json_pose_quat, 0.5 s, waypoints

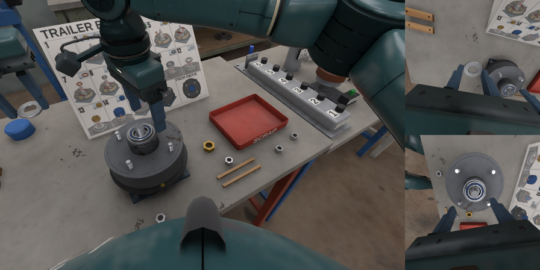R 402 112 183, -1 -1 -100, 71 70 -1, 78. L 389 326 215, 0 -1 -100, 50 -87 0, 41. Base. Camera 108 0 451, 66 0 -75, 0 -100 0
{"right": {"position": [0.402, 0.112, 0.183], "rotation": [0.003, -0.387, -0.922, 0.007], "gripper": 0.078}, "left": {"position": [0.389, 0.326, 0.215], "rotation": [0.002, 0.966, 0.257, -0.002], "gripper": 0.041}, "base": [0.000, 0.000, 0.000]}

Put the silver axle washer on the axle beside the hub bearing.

{"right": {"position": [0.392, 0.134, 0.183], "rotation": [0.003, -0.379, -0.925, 0.007]}, "left": {"position": [0.388, 0.337, 0.216], "rotation": [0.000, 0.966, 0.258, -0.001], "gripper": 0.038}}
